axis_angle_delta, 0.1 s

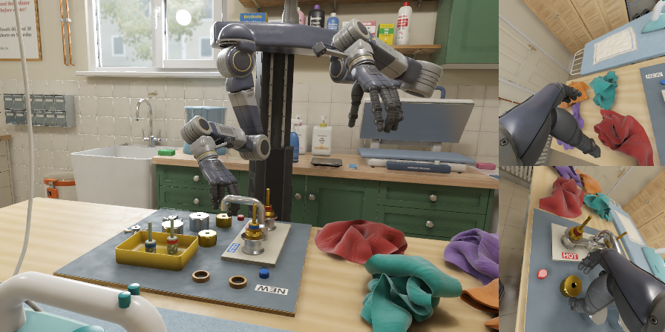R 329 -296 61, 0 0 -100, 90 44 0, 56, tips 15 11 124, 24 82 125, 6 82 126, -10 40 66, -22 39 60. L 546 -16 310, 0 0 -100, -100 0 0, 96, tips 15 12 123, 21 -106 124, 4 -106 125, -13 -107 122, -28 -104 102. Base. Camera 1223 -492 352, -94 28 -18, 28 96 3

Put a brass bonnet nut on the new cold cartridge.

right position: -0.2 0.0 -1.9; rotation: 0.74 0.66 -0.14 0.1; gripper: 4.7; thumb: 0.0 0.5 0.0; index: 0.0 -0.5 0.0; middle: 0.0 -0.5 0.0; little: 0.1 0.0 0.0
left position: 0.0 0.0 0.0; rotation: 0.74 0.67 -0.02 0.1
base: 0.0 0.0 0.0
